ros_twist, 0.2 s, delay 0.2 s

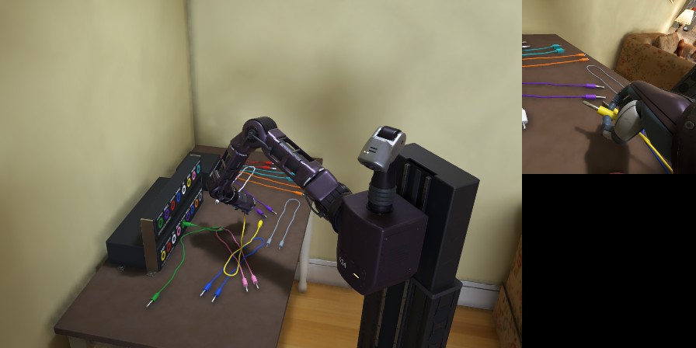R 166 -577 66, -14 -42 -90, -95 32 0, 2, tips 15 29 90, 15 50 91, 6 38 53, -8 36 47, -18 35 43. Base. Camera 798 814 1054, -39 -78 -48, -90 44 1

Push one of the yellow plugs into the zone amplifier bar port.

twist: {linear: {x: -0.006, y: -0.003, z: -0.001}, angular: {x: 0.00, y: -0.01, z: 0.00}}
gripper: {position: 0.000}
thumb: {thumb_x: 0.000, thumb_y: 0.000, thumb_z: 0.000}
index: {index_x: 0.000, index_y: 0.000, index_z: 0.000}
middle: {middle_x: 0.000, middle_y: 0.000, middle_z: 0.000}
ring: {ring_x: 0.000, ring_y: 0.000, ring_z: 0.000}
little: {little_x: 0.000, little_y: 0.000, little_z: 0.000}
cmd_vel: {linear: {x: 0.077, y: 0.077}, angular: {z: 0.13}}
